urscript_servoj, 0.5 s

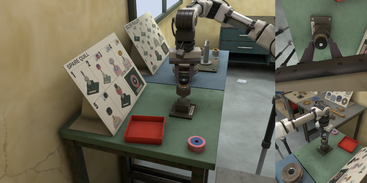R joints 38 113 -83 105 114 -91 164, 683 149 143, 0 0 -100, 100 -10 0, 39. Torso joints 587. Camera 820 976 545, 4 -88 -47, -100 -2 -6
servoj([0.6565, 1.9646, -1.4486, 1.8311, 1.9822, -1.5856, 2.8675])
rq_move(164)
set_torso([0.587])

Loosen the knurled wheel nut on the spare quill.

servoj([0.6571, 1.9645, -1.4486, 1.8312, 1.9821, -1.5856, 2.8688])
rq_move(254)
